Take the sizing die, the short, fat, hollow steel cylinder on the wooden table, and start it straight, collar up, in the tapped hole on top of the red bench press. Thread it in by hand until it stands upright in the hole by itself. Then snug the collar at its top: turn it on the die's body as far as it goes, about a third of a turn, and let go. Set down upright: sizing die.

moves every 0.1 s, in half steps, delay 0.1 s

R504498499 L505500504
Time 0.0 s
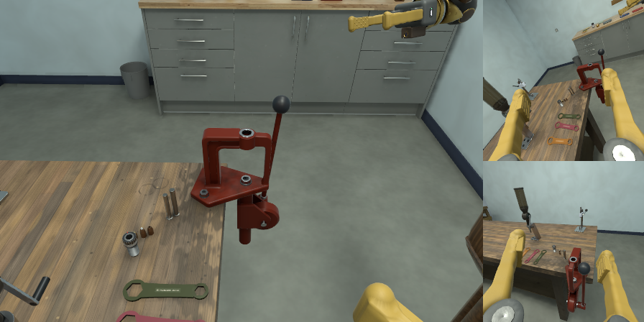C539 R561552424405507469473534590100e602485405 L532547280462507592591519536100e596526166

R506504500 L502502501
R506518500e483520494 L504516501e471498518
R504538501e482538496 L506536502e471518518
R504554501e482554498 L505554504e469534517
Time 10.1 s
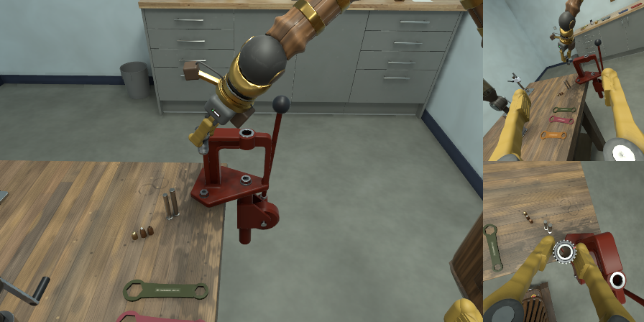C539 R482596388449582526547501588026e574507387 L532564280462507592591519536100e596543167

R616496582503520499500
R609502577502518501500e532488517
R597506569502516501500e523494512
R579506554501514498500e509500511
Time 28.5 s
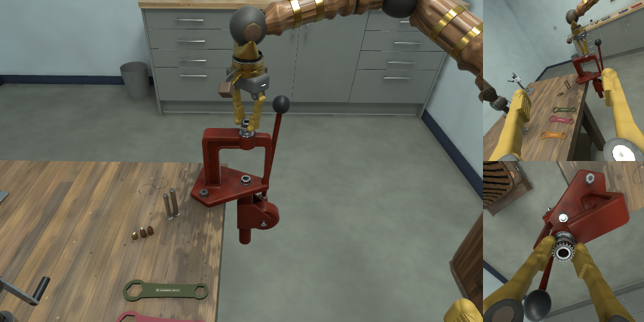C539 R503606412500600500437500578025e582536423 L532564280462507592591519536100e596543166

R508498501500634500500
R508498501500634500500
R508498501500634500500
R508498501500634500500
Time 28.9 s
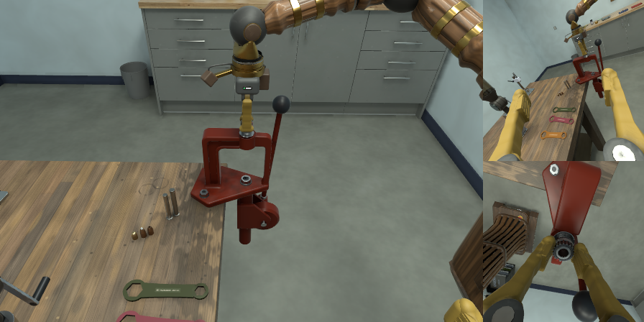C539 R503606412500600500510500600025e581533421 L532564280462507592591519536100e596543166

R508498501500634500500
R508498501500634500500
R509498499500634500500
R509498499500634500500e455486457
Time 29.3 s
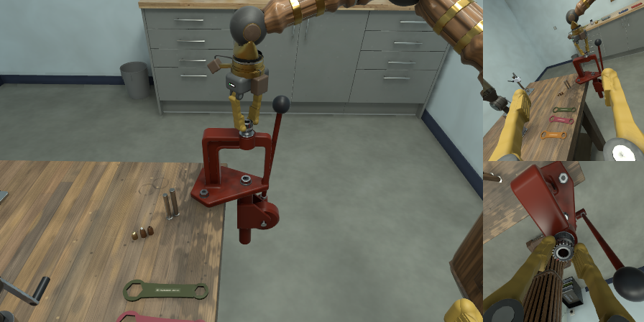C539 R503607413500600500577500563025e581530419 L532564280462507592591519536100e596543166

R509498499500634500500e454486455
R509498499500634500500e452488454
R507498498500634500500
R507498498500634500500
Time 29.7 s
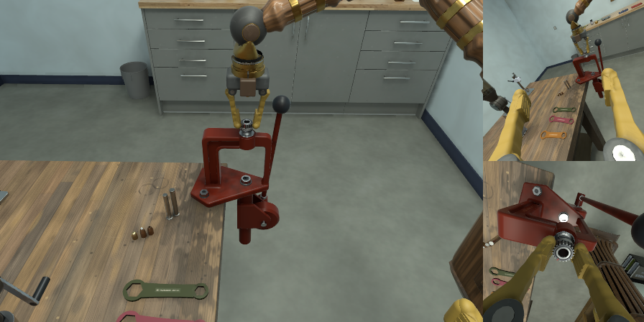C539 R503607413500600500600500490025e580525415 L532564280462507592591519536100e596543166

R507498498500634500500
R507498498500616500500
R507498498500574500500
hold
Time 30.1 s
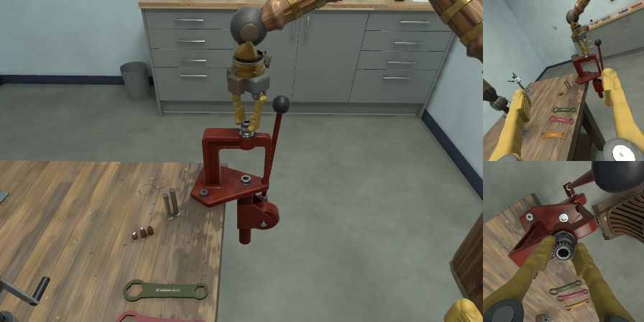C539 R503607413500600500568500426025e578521410 L532564280462507592591519536100e596543166

hold
hold
hold
R506498500500500500511
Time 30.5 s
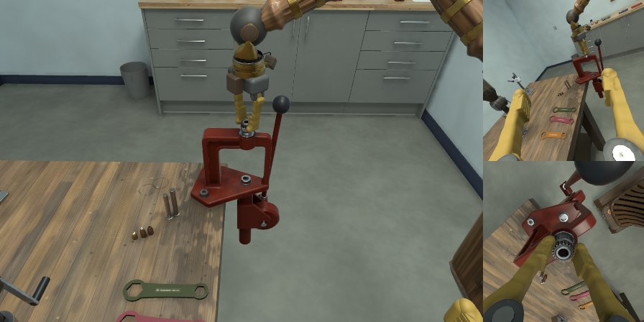C539 R503607413500600500561500421025e578520409 L532564280462507592591519536100e596543166

hold
R504498499
hold
R504496499500494500500
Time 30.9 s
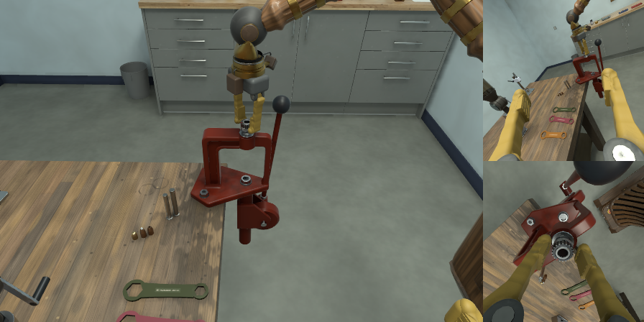C539 R503607412500600500561500421036e578520409 L532564280462507592591519536100e596543167

R506496500502460501500
R506498502502418501500
R508498503502386501500
R508498503501372498500
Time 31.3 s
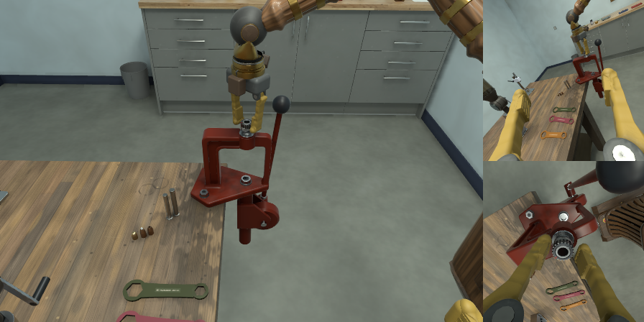C539 R503607412500600500581500441036e578521411 L532564280462507592591519536100e596543167

R506496502501368498500
R506498500500368500500
R506498500500368500500
R508498501500368500500
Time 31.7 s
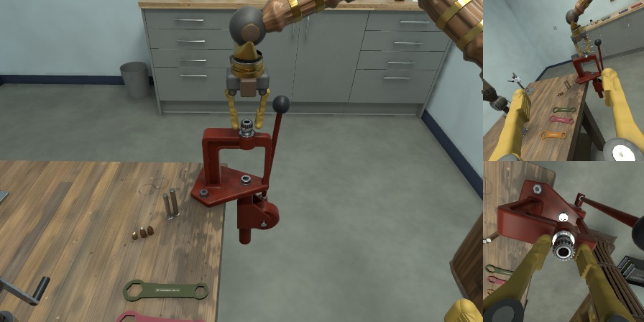C539 R503607412500600500599500514036e580526415 L532564280462507592591519536100e596543167

R508498503500368500500
R506498502500366500500
R506496502500366500500
R506498500500366500500
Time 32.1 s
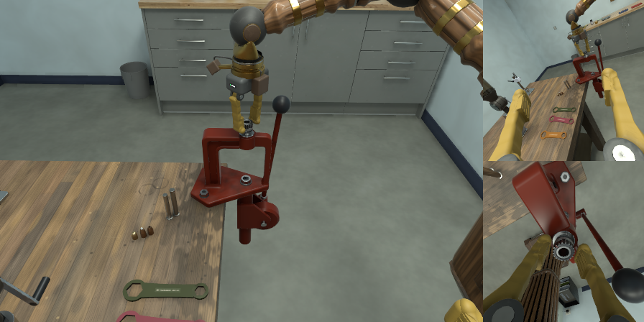C539 R503607412500600500560500580036e581531419 L532564280462507592591519536100e596543167

R506496500500368500500
R508498501500368500500
R506498502500366500500
R508498503500366500500
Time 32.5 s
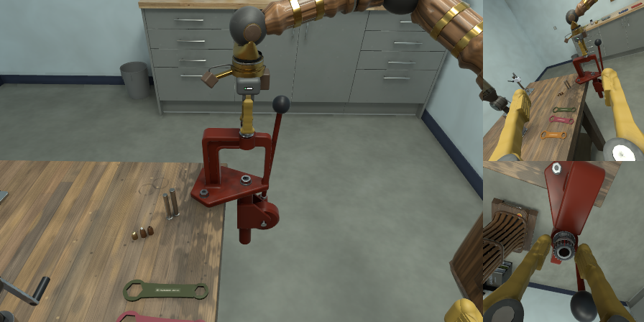C539 R503607412500600500486500599036e581534422 L532564280462507592591519536100e596543167

R506498502500366500500
R506498500500366500500
R506498500500366500500
R506498500500366500500
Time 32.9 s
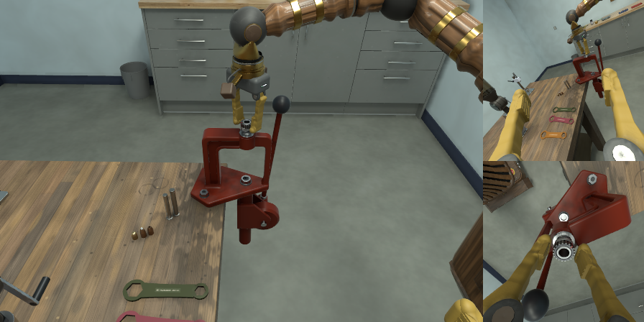C539 R503607412500600500420500560036e582538423 L532564280462507592591519536100e596543167

R506498500500368500500
R508498503500368500500
R506498502500366500500
R506498500500366500500
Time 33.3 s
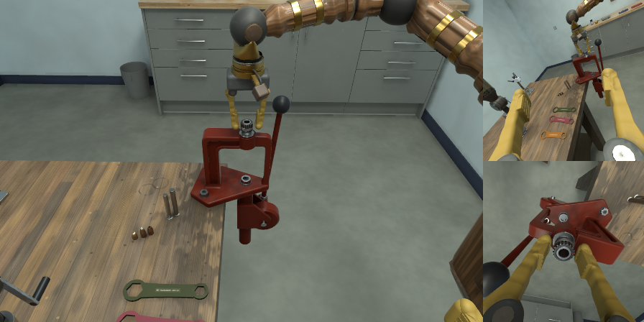C539 R503607412500600500401500486036e582540425 L532564280462507592591519536100e596543167

R506498500500366500500
R506498500500366500500
R506498500502366501500
R506496502502372501500
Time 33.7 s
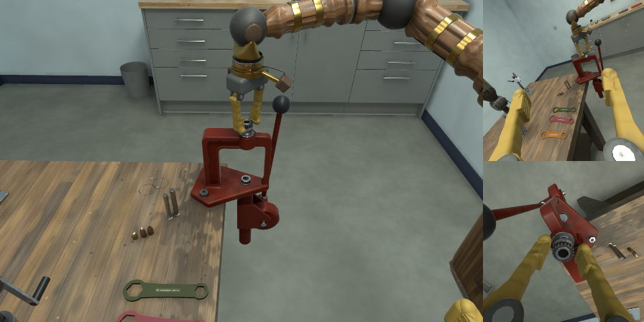C539 R503607412500600500440500420036e582543425 L532564280462507592591519536100e596543167

R506498500500406500500
R506498500500448500500
hold
hold
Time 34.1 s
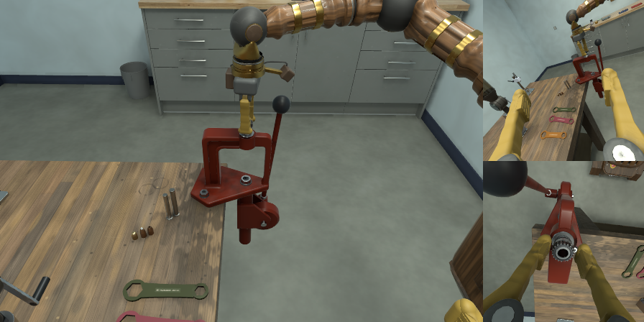C539 R503607412500600500486500401036e582544426 L532564280462507592591519536100e596543167

hold
hold
R506498502501500498464
hold
hold
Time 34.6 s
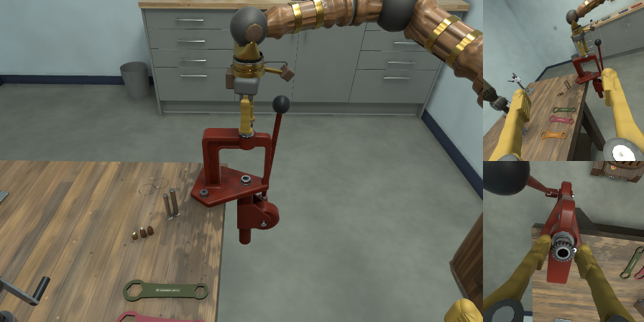C539 R503607412500600500487500401034e582544426 L532564280462507592591519536100e596543167

R506498500
R506498500500520500500
R506498500500562500500
R506498500500600500500
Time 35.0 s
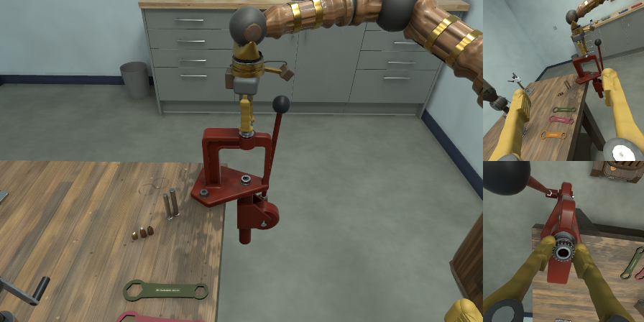C539 R503607412500600500485500401025e582544426 L532564280462507592591519536100e596543167

R506498500500624500500
R506498500500630500500
R506498500502634501500
R506498500502634501500e464484471
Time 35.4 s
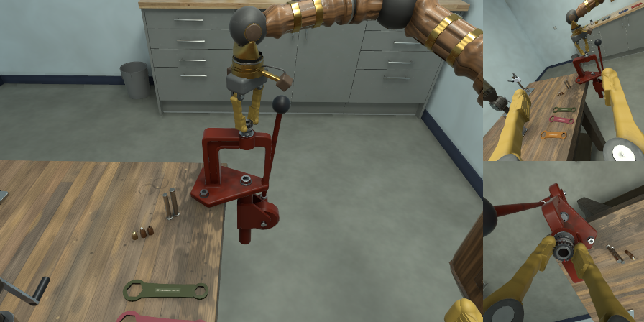C539 R503607412500600500429500430025e582542425 L532564280462507592591519536100e596543167

R506498500500634500500
R508498501500634500500
R508498501500634500500
R508498501500634500500
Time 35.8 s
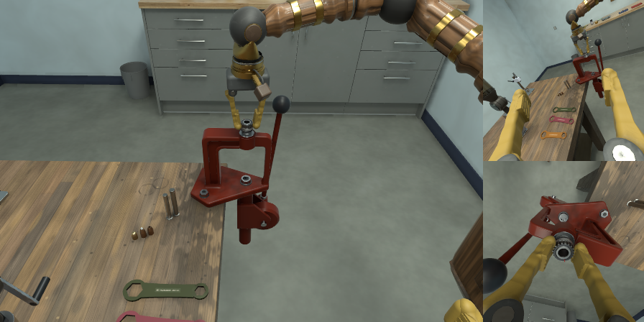C539 R503607412500600500400500500025e582539424 L532564280462507592591519536100e596543166

R508498501500634500500
R508498501500634500500
R508498501500634500500
R508498501500636500500
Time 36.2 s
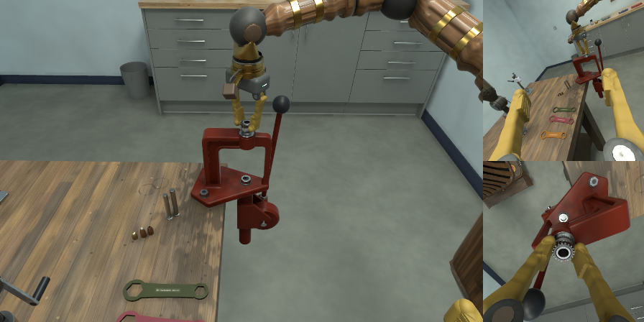C539 R503607412500600500429500571025e582537423 L532564280462507592591519536100e596543166

R508498501500636500500
R508498501500634500500
R508498501500634500500e458486462
R508498501500634500500
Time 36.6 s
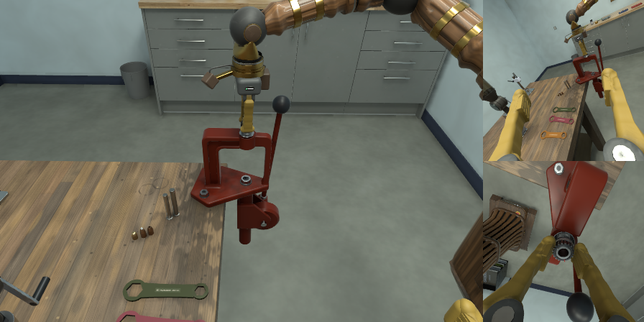C539 R503607412500600500500500600025e581534422 L532564280462507592591519536100e596543166

R508498501500634500500
R508498501500634500500
R509498499500634500500
R509498499500634500500
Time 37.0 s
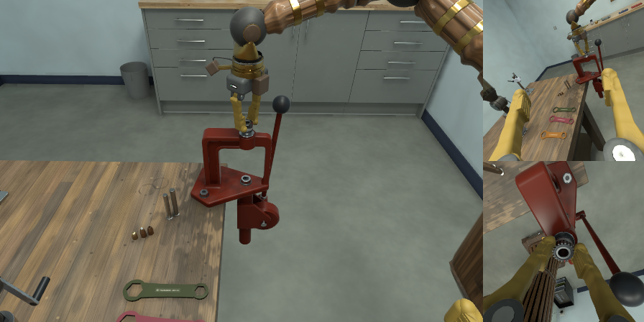C539 R503607413500600500571500571025e581530419 L532564280462507592591519536100e596543166

R509498499500634500500
R509498499500634500500
R507498498500634500500
R507498498500634500500e451490452
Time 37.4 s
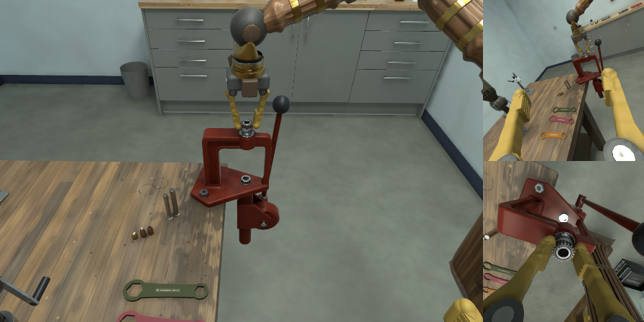C539 R503607413499600500600501500025e580526416 L532564280462507592591519536100e596543166

R507498498500634500500
R507498498500614500500
R506498500501574498500
hold
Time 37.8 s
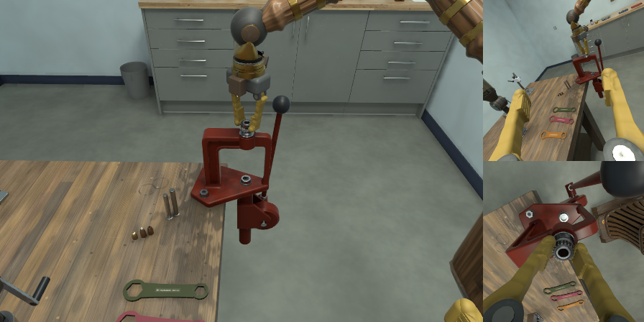C539 R503607413499600500572500431025e578521411 L532564280462507592591519536100e596543166

hold
hold
hold
R506498500500500500511
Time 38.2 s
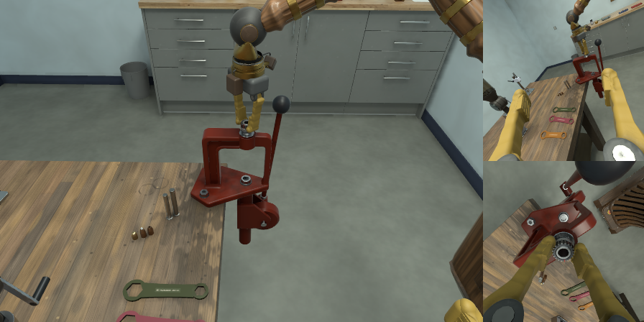C539 R503607413500600500561500421025e578521409 L532564280462507592591519536100e596543166

hold
hold
hold
R506496500500496500500
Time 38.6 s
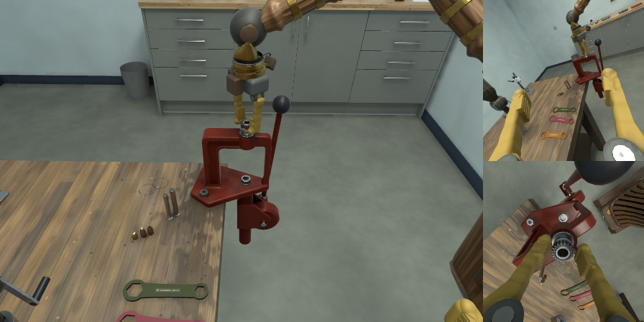C539 R503607412500600500561500421036e578521410 L532564280462507592591519536100e596543166

R506496500500462500500
R506496500502420501500
R506498502502386501500
R506498502500372500500
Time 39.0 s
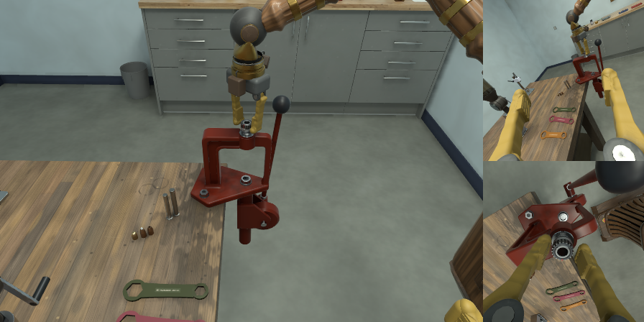C539 R503607412500600500580500441036e578522411 L532564280462507592591519536100e596543167

R506498502500368500500
R506498502500368500500
R508498503500366500500
R508498503500366500500
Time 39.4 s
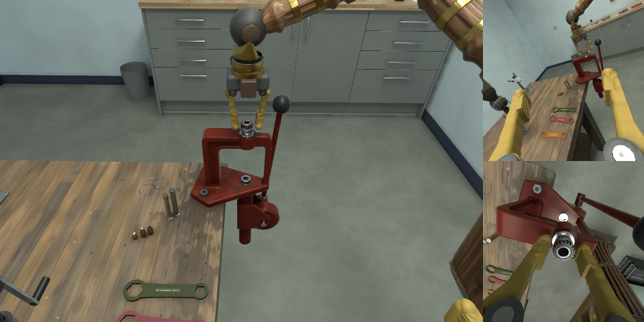C539 R503607412500600500599500514036e580527416 L532564280462507592591519536100e596543167

R506498502500366500500
R506496500502368501500
R506498500502368501500
R508496501500368500500
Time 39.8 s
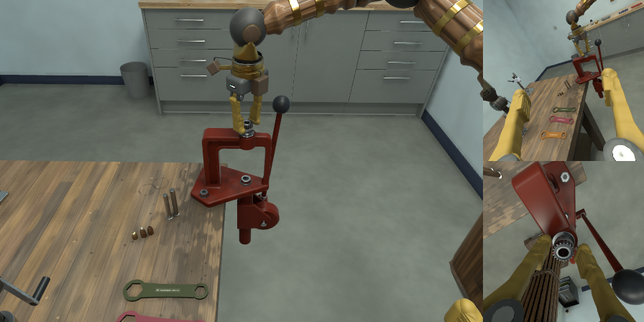C539 R503607412500600500560500580036e581531419 L532564280462507592591519536100e596543167

R508498503500366500500
R506498502500366500500
R506498502500366500500
R506498500500366500500
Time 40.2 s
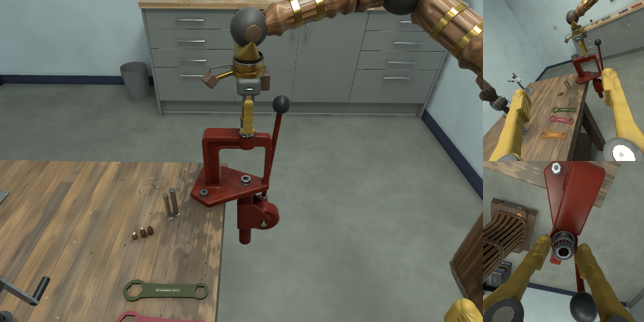C539 R503607412500600500486500599036e582535422 L532564280462507592591519536100e596543167

R506498500500366500500
R506498500500368500500
R506498500501368498500
R506496500500366500500
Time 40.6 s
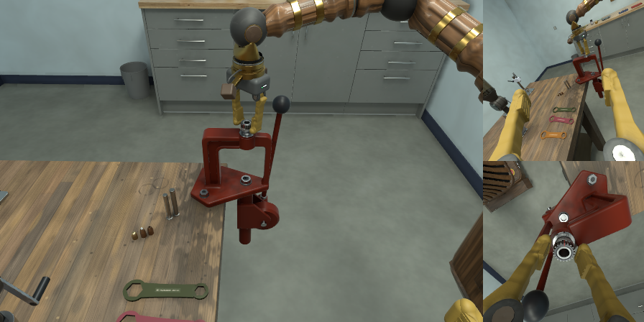C539 R503607412500600500420500560036e582538424 L532564280462507592591519536100e596543167

R506498502500366500500
R508498503500366500500
R508498503500366500500
R506498500502366501500
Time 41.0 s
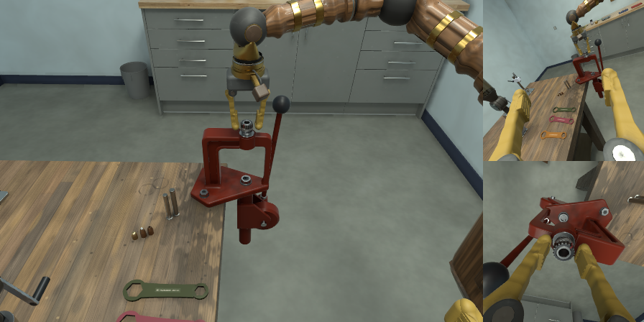C539 R503607412500600500401500486036e582541425 L532564280462507592591519536100e596543166

R506498500500366500500
R506498500500368500500
R506498502500368500500
R506498500500372500500
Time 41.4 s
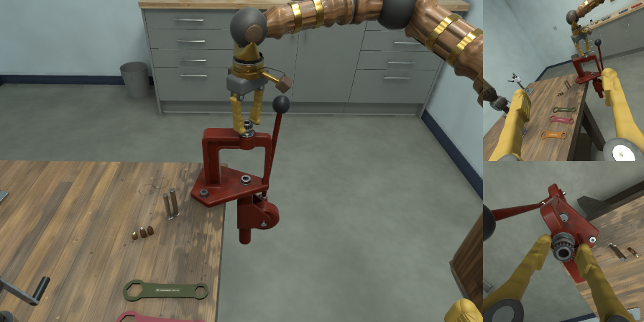C539 R503607412500600500440500420036e582543426 L532564280462507592591519536100e596543166

R506498500500406500500
R506498500502448501500
R506496500502480501500
R506498500
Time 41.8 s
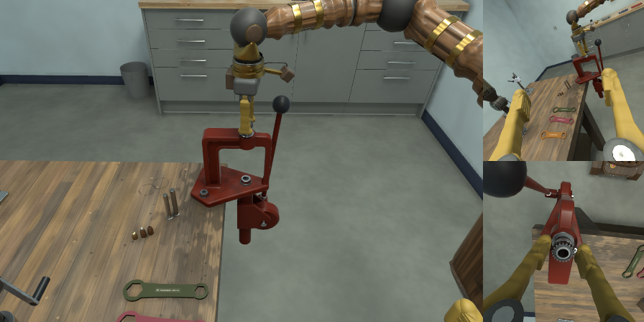C539 R503607412500600500486500401036e582544426 L532564280462507592591519536100e596543167

hold
hold
R506498500500500500464
hold
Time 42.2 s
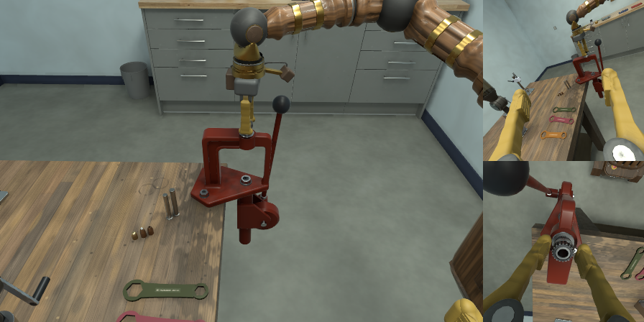C539 R503607412500600500487500401035e582544426 L532564280462507592591519536100e596543166

hold
hold
R506498500500520500500
R506498500500562500500
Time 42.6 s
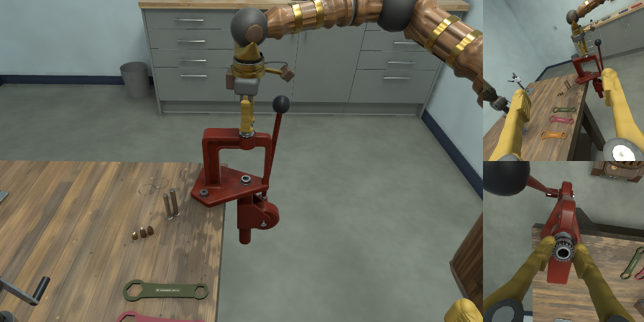C539 R503607412499600500487500401025e582544426 L532564280462507592591519536100e596543166

R506498500500600500500
R506498500500622500500
R506498500500630500500
R506498500500634500500
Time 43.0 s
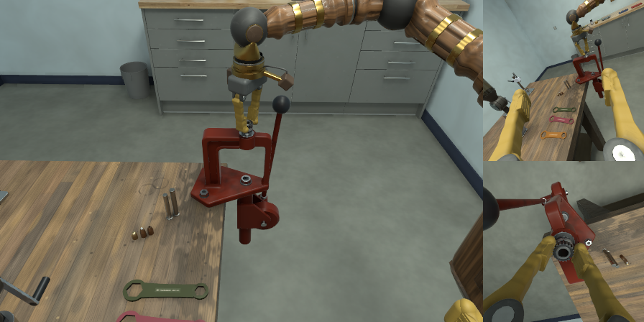C539 R503607412500600500436500423025e582543426 L532564280462507592591519536100e596543166

R506498502498634499500
R506498502500634500500
R506500502500634500500e462484468
R508500503500634500500
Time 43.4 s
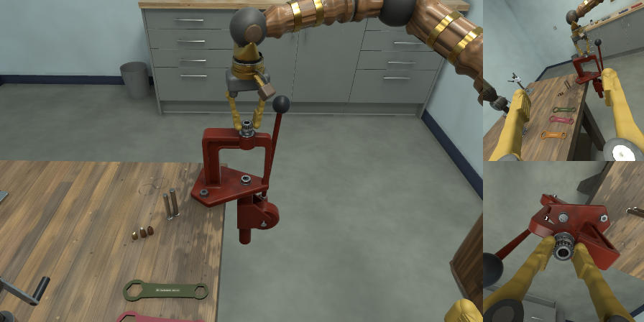C539 R503607412500600500400500490025e582541425 L532564280462507592591519536100e596543166

R508498503500634500500
R508498503500636500500
R508498503500636500500
R508498501500634500500
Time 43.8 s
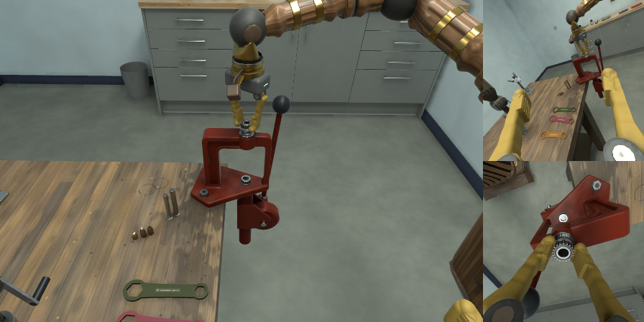C539 R503607412500600500423500564025e582538423 L532564280462507592591519536100e596543166

R508498501500634500500
R510498501500634500500
R510498501501634498500
R510498501501634498500
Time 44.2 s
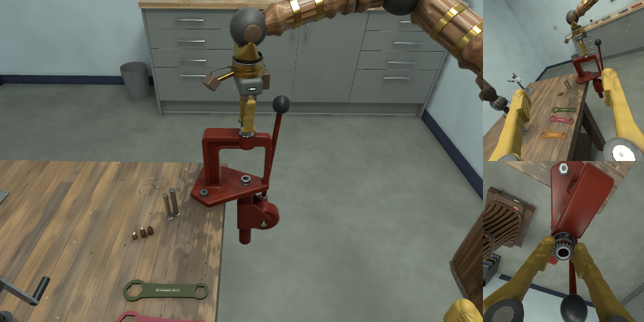C539 R503607412499600500491500600025e582535422 L532564280462507592591519536100e596543166

R510498501501634498500
R509498499500634500500
R509498499500634500500
R509498499500634500500
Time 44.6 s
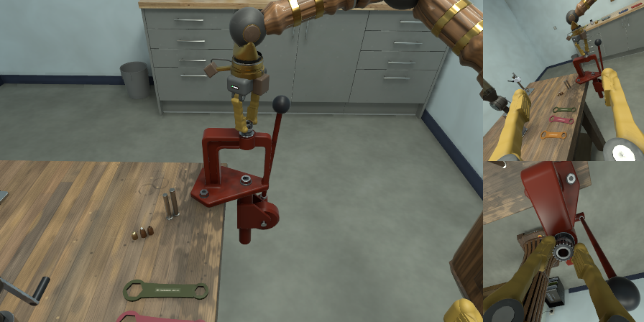C539 R503607413500600500564500577025e581532420 L532564280462507592591519536100e596543166

R509498499500634500500
R509498499500634500500e456484455
R509498499500634500500e454486455
R507498498500634500500
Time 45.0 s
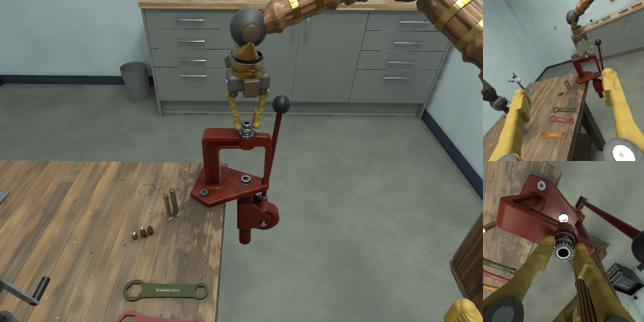C539 R503607413500600500600500509025e580528417 L532564280462507592591519536100e596543166

R507498498501634498500
R507498498501634498500
R507498498501614498500
R507498498500574500500
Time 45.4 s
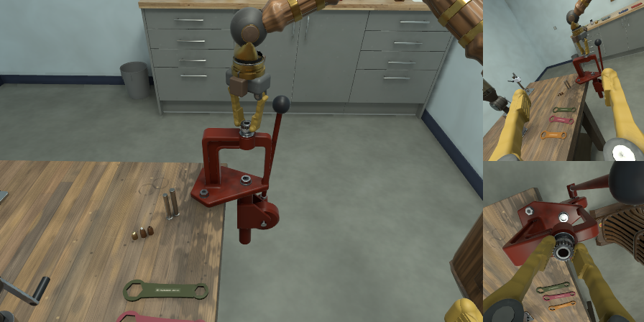C539 R503607413500600500577500437025e579523412 L532564280462507592591519536100e596543166

hold
hold
hold
hold
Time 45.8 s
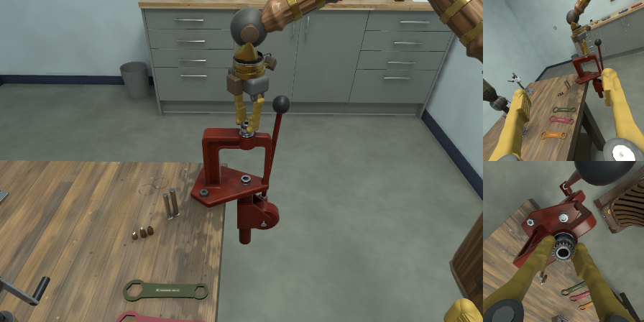C539 R503607413500600500561500420025e578521410 L532564280462507592591519536100e596543166

R504498499500498500511
hold
hold
hold
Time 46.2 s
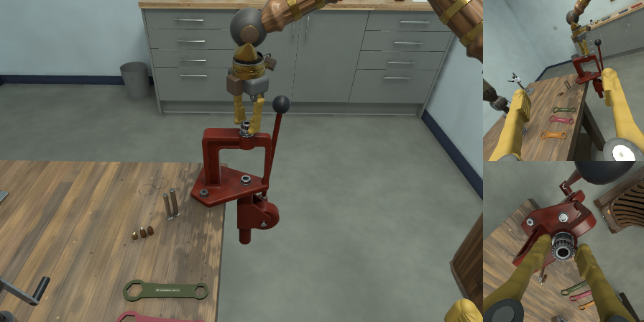C539 R503607412500600500561500421036e578521410 L532564280462507592591519536100e596543166

R506498500502496501500
R506498500502462501500
R506496500500418500500
R508496503501386498500
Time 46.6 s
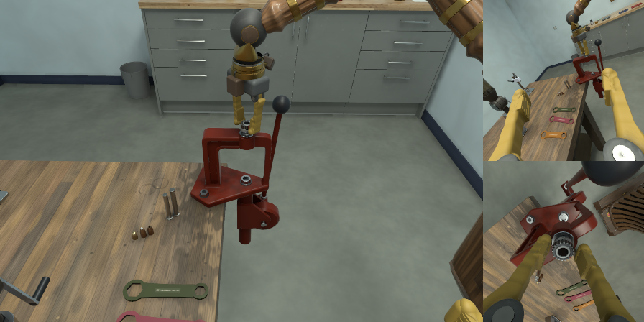C539 R503607412500600500570500429036e578521411 L532564280462507592591519536100e596543166

R508498503500372500500
R508498503500368500500
R506498500500368500500
R506498502502368501500
